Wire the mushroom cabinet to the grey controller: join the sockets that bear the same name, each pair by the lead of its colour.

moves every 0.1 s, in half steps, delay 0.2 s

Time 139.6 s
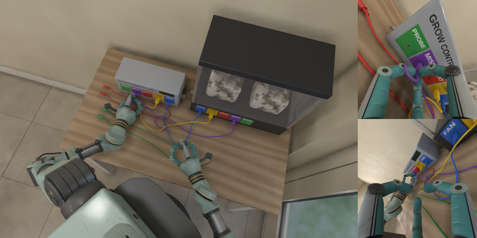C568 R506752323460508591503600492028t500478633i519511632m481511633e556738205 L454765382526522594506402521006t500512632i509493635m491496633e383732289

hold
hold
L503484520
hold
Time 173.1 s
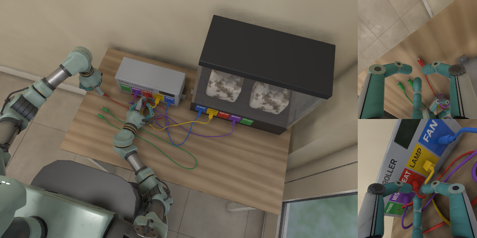C568 R467765376534518592494598483028t500477633i519511633m481511632e486745264 L410761389500600499535501594024t500520633i517490633m483491632e362708337

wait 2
Re507494509
Re515490516
Rm500500501e524488522
R501494492
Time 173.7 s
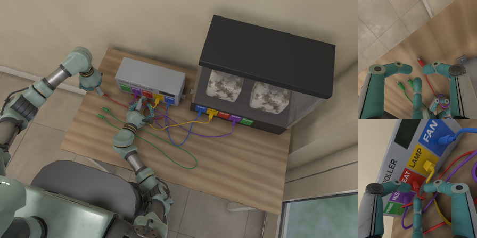C568 R467765376534518592494598483030t500477632i520512632m480512632e487744264 L410761389500600499535501594024t500520633i517490633m483491632e362708337

R496488482e518498503
R491478462
R484466445497500501500
R482450429493500502500
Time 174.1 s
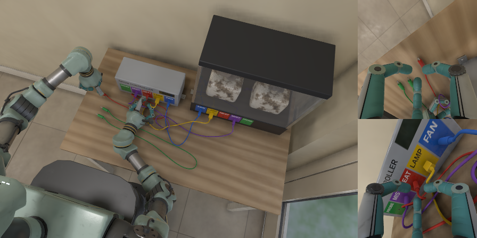C568 R467764375534518592494598483030t500477632i520512632m480512633e490744265 L410761389500600499535501594024t500520633i517490633m483491632e362708337

R478432417488500504500m500500499
R478424411485500505500e504514456
R477424412485500505500e509506476
R481434425486500503500e515498495
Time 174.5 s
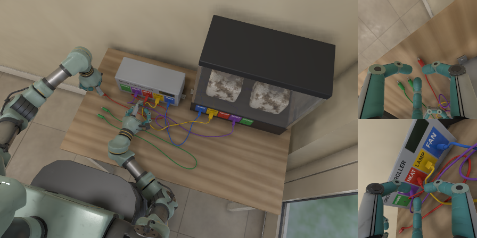C568 R463754362533524591492597477030t500477632i520512632m480512632e490747256 L410761389500600499535501594024t500520633i517490633m483491632e362708337

R484450441489500502500e507498503
R491464460
R496480477
hold
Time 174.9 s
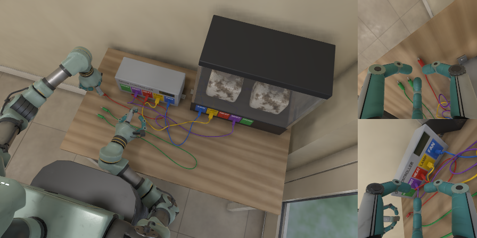C568 R460746351532531589491595470030t500477632i520512632m480512632e492747255 L410761389500600499535501594024t500520633i517490633m483491632e362708337

hold
hold
hold
L505516498502500501500
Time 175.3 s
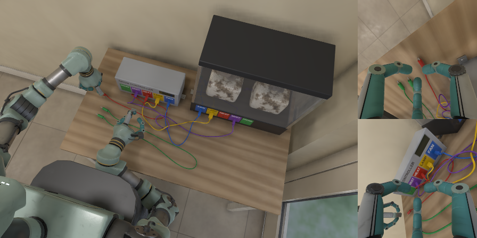C568 R459745350533531589491595470030t500477632i520512632m480512632e491747254 L410761389500600499535501594024t500520633i517490633m483491632e362708337

L510534495502498501500
L513554494
L511560493502498501500
L508556495
L504544495e520522486
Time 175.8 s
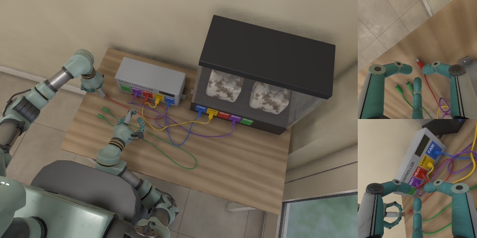C568 R459745350533531589491595470030t500477632i520512633m480512632e491747254 L411767388500600500535500594024t500520633i517490633m483491632e365711335

L501524498
hold
L501500498
hold
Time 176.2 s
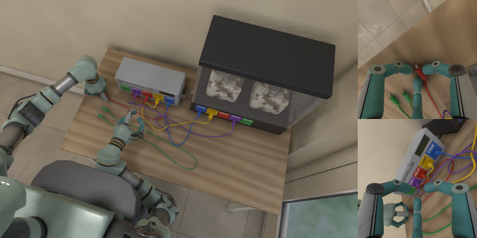C568 R459745350533531589491595470030t500477632i520512633m480512632e491747254 L412774388500600500535500594024t500520633i517490633m483491632e367714334

hold
hold
hold
R501498496i499500500 Lt500499500i499501500m501500500
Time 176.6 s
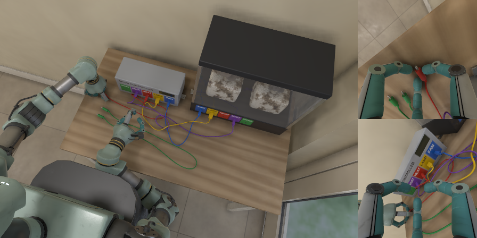C568 R459745350533531589491595470030t500477632i520512633m480512632e491747254 L412775388500600501534500594024t500520633i517490633m483491632e367714334

R508498490501498503500t500505500i496497500m504498500 Lt500495500i496503500m504502500
R515500484502498507500
R520500480501496509500m504498500 Lt500495500i495502500m504502500
R526502478503496510500t500501499i497499498m502498498 Lt500501500i495502500m500499500
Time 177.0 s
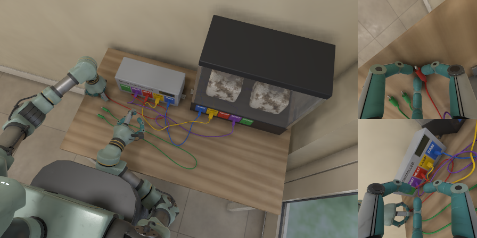C568 R460745349532531589490595470024t500481632i517510633m482510632e493747253 L412775388500600500534500594017t500516633i515492633m485491633e367714334

R533504470504496512500t500501500i499500500m501499500 Li495503500m499500500
R542506462505494515500t500501499i496498498m503498498 Lt500498498i498501498m502502498
R549506456506492517500t500504498i493496496m507496497 Lt500494497i496503496m507504496
R552506453506492519500t500501500i499499500m501499500 L501494496t500493497m507504496
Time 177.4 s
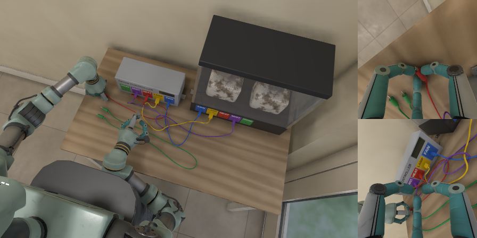C568 R466746344526532591483594472017t500483631i514508631m486508631e500747248 L412775388500600500534500594013t500516633i510493632m486492632e367714334

R554508452507492520500t500499501i503502502m498502502 L501478496t500494497i496504497m506504497
R556508448507492522500t500498502 L501454498i496504497m504505497
R558508447507490522500 L500420500
R558508447507490522500 L501392498t500494497i497505497m503506497
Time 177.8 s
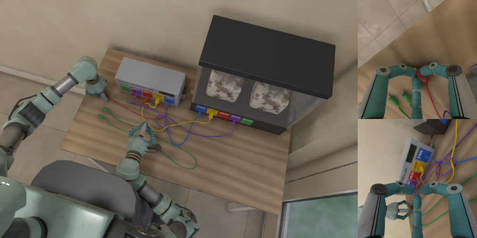C568 R473747338519531593475593474018t500483632i514508632m486509632e514745238 L412772388500600500534500594009t500514632i509493631m490492631e366713334

R558508447507490522500 L501368496501500498500t500494496m503506496
R558510447507490522500 L508356490501502496500i497505496m504507495
R558510447507490522500e587440439 L529362475502510488500t500493495i496506495m505507494
R556510446509492522500e581436439 L556380455506520479500t500492495i495507495m506508494
